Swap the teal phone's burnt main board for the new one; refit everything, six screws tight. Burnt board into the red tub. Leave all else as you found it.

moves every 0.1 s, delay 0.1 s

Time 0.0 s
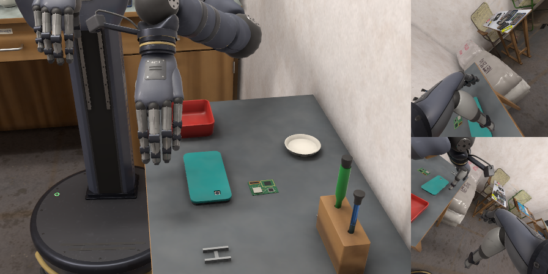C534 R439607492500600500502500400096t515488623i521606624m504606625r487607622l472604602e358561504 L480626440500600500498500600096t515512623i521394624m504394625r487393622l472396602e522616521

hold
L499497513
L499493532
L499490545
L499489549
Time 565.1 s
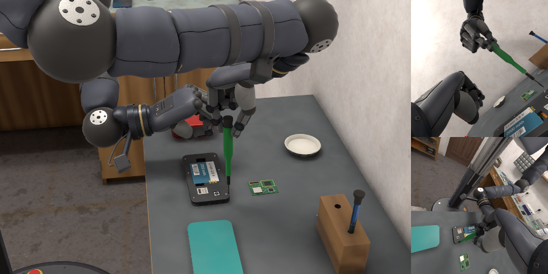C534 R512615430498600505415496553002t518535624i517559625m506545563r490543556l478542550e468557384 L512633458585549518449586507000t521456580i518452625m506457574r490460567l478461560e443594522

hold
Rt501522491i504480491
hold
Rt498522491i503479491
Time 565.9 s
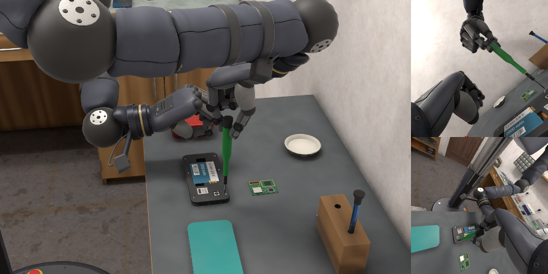C534 R512615430498600505415496553002t521535624i516559625m506545563r490543556l478542550e468557384 L512633458585549518449586507000t521456580i518452625m506457574r490460567l478461560e443594522

hold
hold
hold
hold
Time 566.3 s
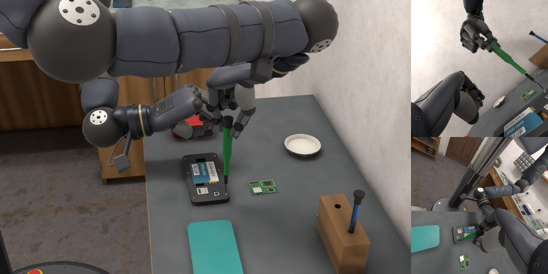C534 R512615430498600505415496553002t519535624i516559625m506545563r490543556l478542550e468557384 L512633458585549518449586507000t521456580i518452625m506457574r490460567l478461560e443594522

hold
Rt498522491
hold
hold
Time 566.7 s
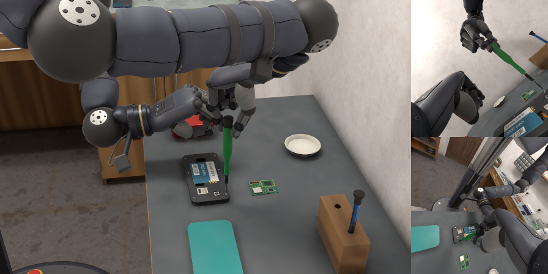C534 R512615430498600505415496553002t518535624i516559625m506545563r490543556l478542550e468557384 L512633458585549518449586507000t521456580i518452625m506457574r490460567l478461560e443594522

hold
hold
Rt502521492i504477490
hold
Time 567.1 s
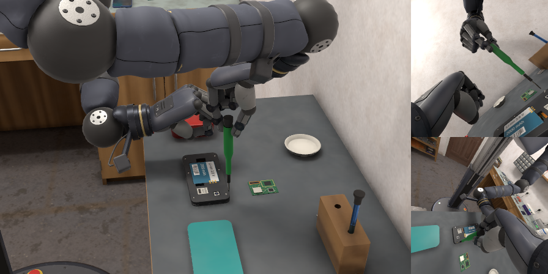C534 R512615430498600505415496553002t515535624i516560625m506545563r490543556l478542550e468557384 L512633458585549518449586507000t521456580i518452625m506457574r490460567l478461560e443594522

hold
hold
hold
hold
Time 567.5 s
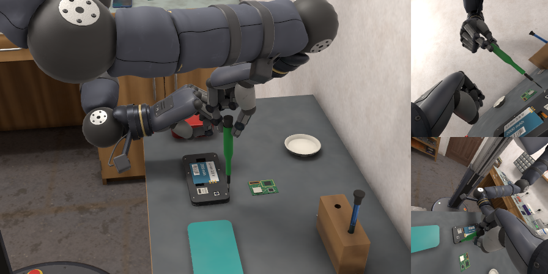C534 R512615430498600505415496553002t515535624i517559625m506545563r490543556l478542550e468557384 L512633458585549518449586507000t521456580i518452625m506457574r490460567l478461560e443594522

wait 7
Rt504521492
hold
hold
hold
hold
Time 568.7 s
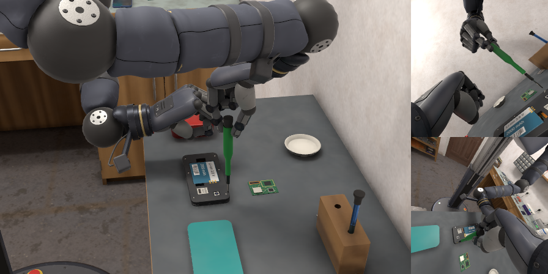C534 R512615430498600505415496553002t516535624i517559625m506545563r490543556l478542550e468557384 L512633458585549518449586507000t521456580i518452625m506457574r490460567l478461560e443594522

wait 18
Rt504521491
hold
hold
hold
hold
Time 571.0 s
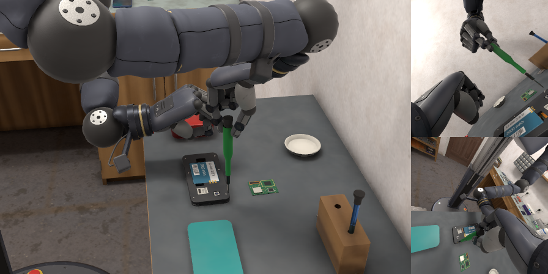C534 R512615430498600505415496553002t517535624i517559625m506545563r490543556l478542550e468557384 L512633458585549518449586507000t521456580i518452625m506457574r490460567l478461560e443594522

hold
hold
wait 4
R498499498502509501500
R497498497504520502500
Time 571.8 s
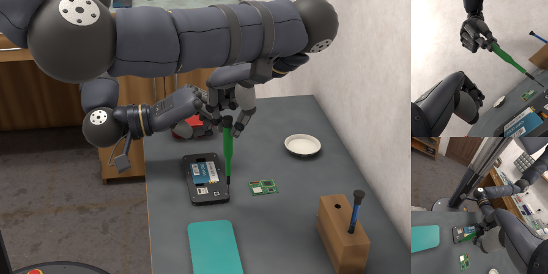C534 R512615430498600505415496553002t517535624i517559625m506545563r490543556l478542550e468557384 L512633458585549518449586507000t521456580i518452625m506457574r490460567l478461560e443594522

R497499496503532502500
R498500497501540501500e470508468
R499500498500544500500
R500499500501545499500
